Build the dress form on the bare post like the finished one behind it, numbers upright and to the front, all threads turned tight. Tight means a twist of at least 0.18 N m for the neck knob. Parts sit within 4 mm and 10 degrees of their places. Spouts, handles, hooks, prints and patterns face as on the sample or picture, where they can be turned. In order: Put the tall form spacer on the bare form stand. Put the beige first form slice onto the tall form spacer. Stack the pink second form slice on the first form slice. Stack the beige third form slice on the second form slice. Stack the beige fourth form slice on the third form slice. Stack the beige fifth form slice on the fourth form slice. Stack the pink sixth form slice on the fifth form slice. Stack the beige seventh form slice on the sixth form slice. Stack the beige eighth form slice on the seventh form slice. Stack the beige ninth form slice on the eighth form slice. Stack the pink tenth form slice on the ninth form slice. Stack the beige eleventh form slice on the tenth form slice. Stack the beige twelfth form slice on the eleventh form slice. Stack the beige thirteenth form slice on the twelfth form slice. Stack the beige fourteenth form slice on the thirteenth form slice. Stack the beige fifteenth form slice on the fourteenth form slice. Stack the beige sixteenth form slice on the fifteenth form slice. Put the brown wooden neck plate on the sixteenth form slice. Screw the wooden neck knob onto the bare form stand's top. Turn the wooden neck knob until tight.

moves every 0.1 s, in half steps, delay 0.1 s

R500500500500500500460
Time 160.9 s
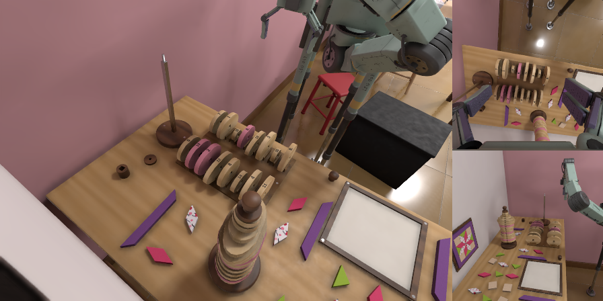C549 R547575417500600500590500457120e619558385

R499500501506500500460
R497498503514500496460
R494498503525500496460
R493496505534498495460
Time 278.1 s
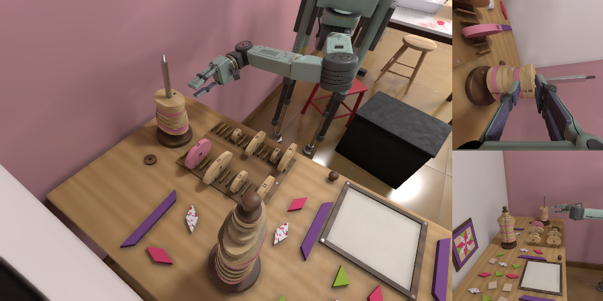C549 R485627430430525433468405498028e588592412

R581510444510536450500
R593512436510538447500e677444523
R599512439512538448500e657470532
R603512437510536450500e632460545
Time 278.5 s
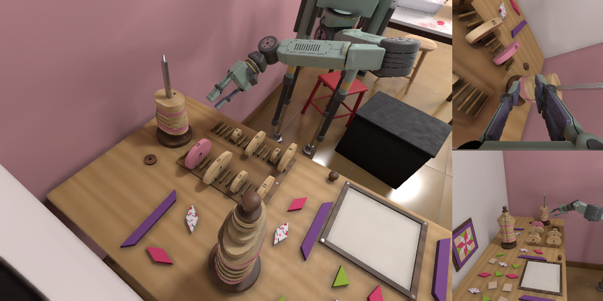C549 R502629418430555454436423505027e623578412

R605510438509536451500e602440555
R605510438509534451500e575472539
R609512437510534450500e561538510
R609516440512536448500e541560494
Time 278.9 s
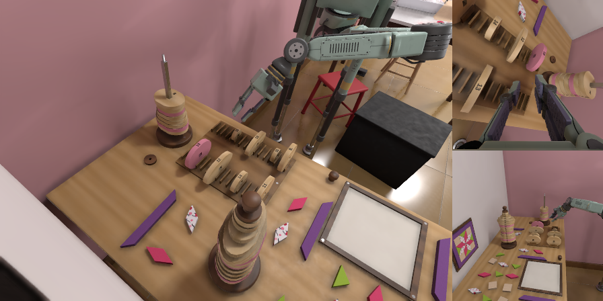C549 R524631406444579474417448519028e646570422

R608520444510538447500e515532495
R604518448509538449500e499502499
R601518451509536449500e487492496
R590520455508530453500e478490494
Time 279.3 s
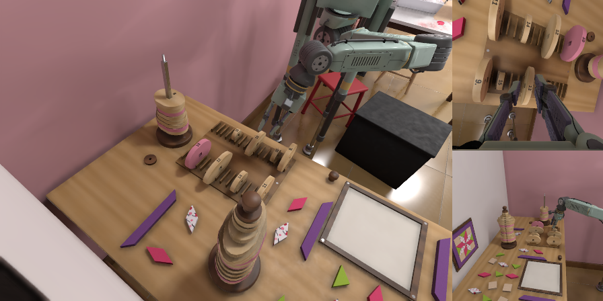C549 R546634395470595491412476540028e652578421

R580522459507526457500e477490493
R565522467505522464500e477492493
R550522475504518471500e480496492
R530522484502510483500e487502494
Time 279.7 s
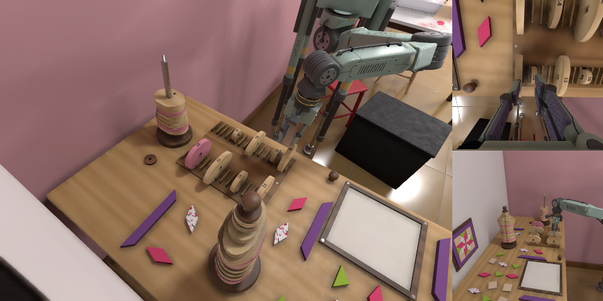C549 R561638387494600499416496555028e649576420

R512518492
R503512500500500497500
hold
hold
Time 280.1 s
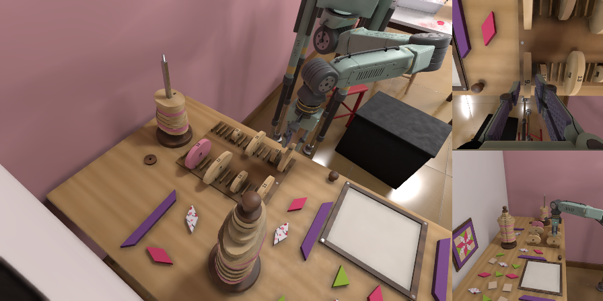C549 R563641386500600500418500557028e647577420

hold
R500510500
R501518499500500500497
R501526499
R500528500
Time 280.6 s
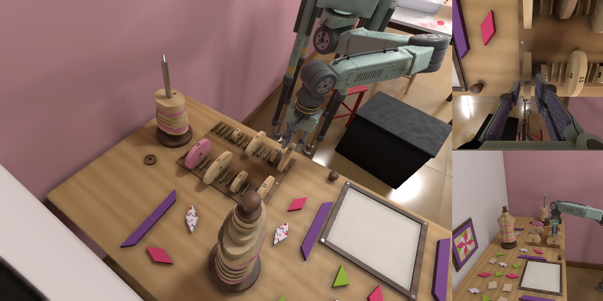C549 R563643386500600500418500557026e647578419

R500528500
R500524500e499502499
R500516500e499500499
R500510500
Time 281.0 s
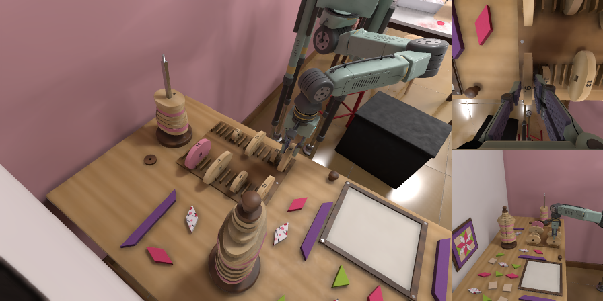C549 R563648386500600500418500557025e647580418

hold
hold
hold
R500500500500500500483
hold
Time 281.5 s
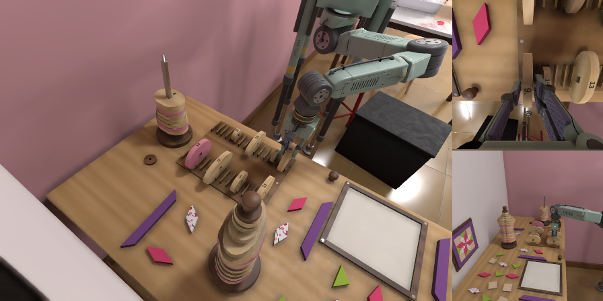C549 R563650386500600500418500557024e647580418

hold
hold
hold
hold
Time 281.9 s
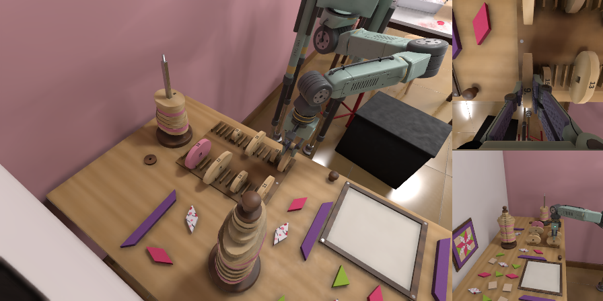C549 R563650386500600500418500557016e647580418

hold
hold
hold
hold
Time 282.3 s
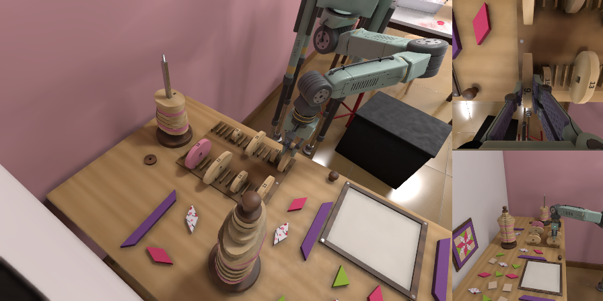C549 R563650386500600500418500557015e647580418

R500492500
R500478500
R500456500
R499440501499500501500
R489426503499494510500e512494508
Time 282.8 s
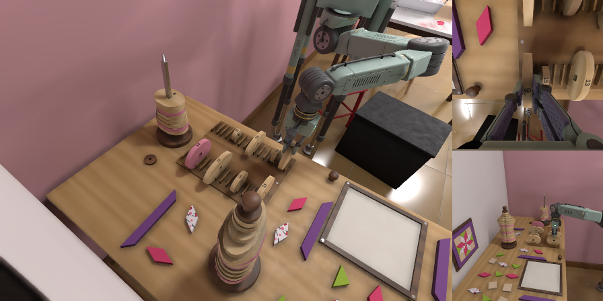C549 R563646386500600500418500557015e648579419

R479420508498486520500e522504509
R464416516496476531500e532500516
R452416523492470539500
R435414533492466547500
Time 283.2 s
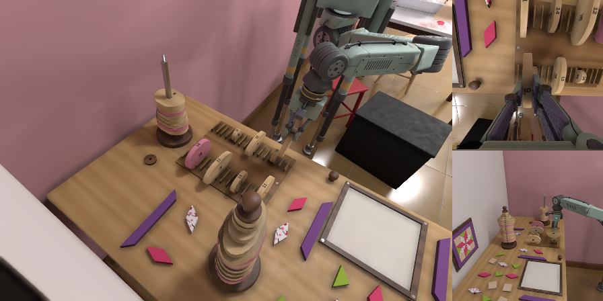C549 R559630387487599497414490549015e651578421

R424414536491466551500e529494518
R414416541493464553500e518486516
R407418545491464551500e508480512
R400422547490464553500e493486502
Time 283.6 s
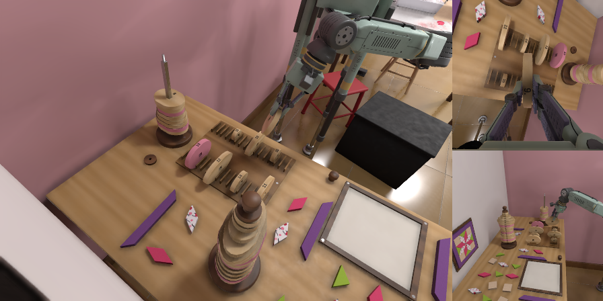C549 R545612394457589484412463529015e657576425

R396424549491464554500e477500487
R395430547493464553500e455502475
R392434548491464554500e433504466
R390440546490464553500e411492465
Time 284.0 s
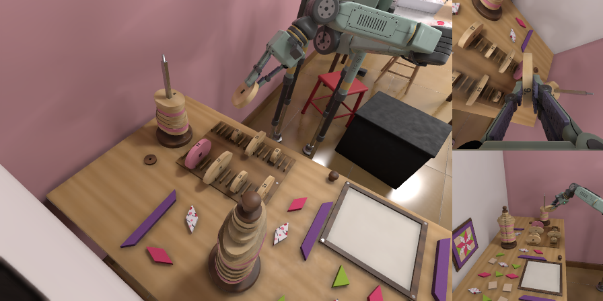C549 R524597404435567465426434510015e652574423

R390444546491464551500e378508456
R383450548490462553500e349506457
R386458545490462553500e330504473
R385466546490464553500e311520485
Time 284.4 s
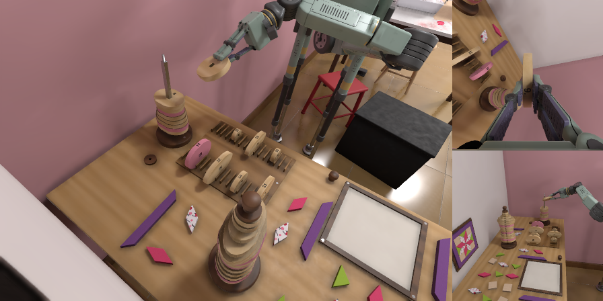C549 R501585413428539443452412499015e629574415

R390478543491466549500e310528503
R397498539492470541500e327524521
R407512537493474534500e349518535
R424524530494482524500e384520535
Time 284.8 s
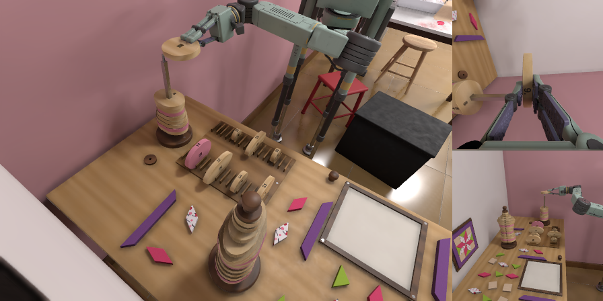C549 R479580422435511425486401498015e591578415

R439530523497486519500e412520531
R466526510e451518518
R489518503e486510503
hold
